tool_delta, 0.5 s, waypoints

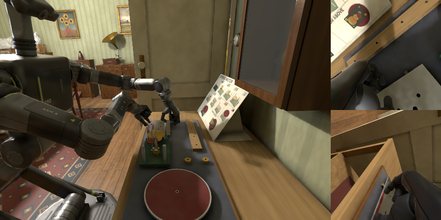R -111 387 834, 57 82 -1, 1 0 100, 28, tips 15 17 125, 15 76 126, 6 44 74, -10 40 66, -21 39 60. L 2 395 835, -38 93 0, -93 -38 2, 13, tips 17 -27 106, 18 -67 108, 6 -43 75, -10 -40 66, -21 -39 60. Base. Camera 431, -1 35 94, 100 3 0

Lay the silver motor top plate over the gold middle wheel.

R509501522500499501499t500501500i500500500m500500500r500500499l500500500 L498504523500500500499t500500500i500500500m500500499r500500500l500500500 B500500500
